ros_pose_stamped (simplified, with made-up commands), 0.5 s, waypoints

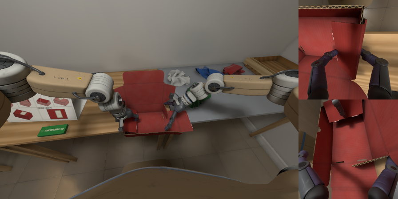R 377 -122 866, -9 72 -69, 95 -15 -27, 126, tips 0 -101 126, 0 102 129. L 376 69 852, 16 -15 -98, 1 99 -15, 52, tips 0 35 146, 0 -34 147. Base. Head -7 51. Camera 98 -10 1373, 63 -8 -78, -12 -99 0
right_pose: {position: {x: 0.3774, y: -0.1219, z: 0.8656}, orientation: {x: -0.730, y: -0.559, z: -0.199, w: 0.338}}
right_gripper: {position: 0.1261}
right_thumb: {thumb_x: 0.0000, thumb_y: -0.1010, thumb_z: 0.1265}
right_index: {index_x: 0.0000, index_y: 0.1022, index_z: 0.1286}
left_pose: {position: {x: 0.3760, y: 0.0686, z: 0.8522}, orientation: {x: -0.003, y: 0.994, z: -0.074, w: 0.081}}
left_gripper: {position: 0.0525}
left_thumb: {thumb_x: 0.0000, thumb_y: 0.0350, thumb_z: 0.1462}
left_index: {index_x: 0.0000, index_y: -0.0341, index_z: 0.1469}
base: {forward: 0.0000, left: 0.0000, turn_left: 0.000}
head: {pan: -0.123, tilt: 0.884}

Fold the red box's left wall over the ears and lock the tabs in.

right_pose: {position: {x: 0.3605, y: -0.1176, z: 0.8500}, orientation: {x: -0.716, y: -0.593, z: -0.235, w: 0.283}}
right_thumb: {thumb_x: 0.0000, thumb_y: -0.0960, thumb_z: 0.1315}
right_index: {index_x: 0.0000, index_y: 0.1026, index_z: 0.1281}
left_pose: {position: {x: 0.3756, y: 0.0681, z: 0.8518}, orientation: {x: -0.003, y: 0.994, z: -0.072, w: 0.081}}
left_gripper: {position: 0.0498}
left_thumb: {thumb_x: 0.0000, thumb_y: 0.0338, thumb_z: 0.1460}
left_index: {index_x: 0.0000, index_y: -0.0324, index_z: 0.1468}
base: {forward: 0.0000, left: 0.0001, turn_left: 0.001}
